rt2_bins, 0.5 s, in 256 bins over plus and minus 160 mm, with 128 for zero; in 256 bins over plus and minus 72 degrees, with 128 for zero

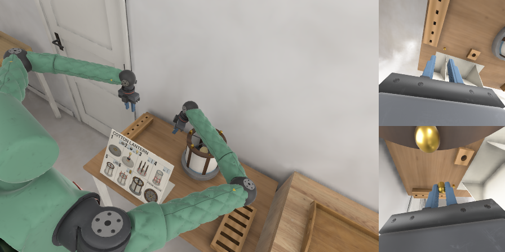R 780 -49 989, -12 32 -94, -94 -35 0, 17. L 703 215 1082, 0 0 -100, 5 -100 0, 30. Base. Camera 2 -463 1981, 63 26 -73, 49 -86 11

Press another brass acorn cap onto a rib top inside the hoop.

0 177 70 180 128 128 108 255 128 128 128 128 128 128 185 128 128 128
